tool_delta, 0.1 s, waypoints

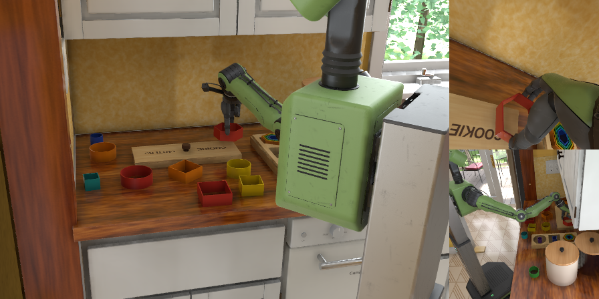R 27 620 1652, 0 100 0, 8 0 100, 80, tips 14 0 124, 24 95 125, 6 95 125, -11 43 55. Base. Camera 710, 1 39 92, 100 -2 0

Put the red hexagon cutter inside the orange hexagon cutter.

R500499499500500499485t500511501i499495501m500493500r500500500 B500500423
